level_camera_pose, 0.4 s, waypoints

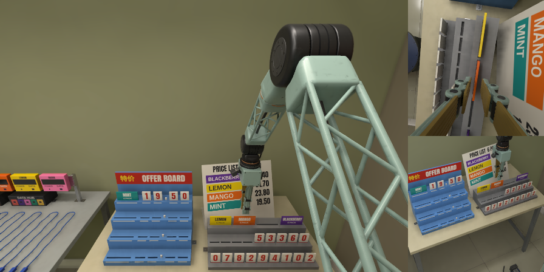R 205 651 747, -1 100 -1, 0 1 100, 24. Base. Camera 857, 0 34 94, 100 0 0
R551663437499600499500501600024 B500500500

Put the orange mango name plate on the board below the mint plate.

R552677437500600500500500600024
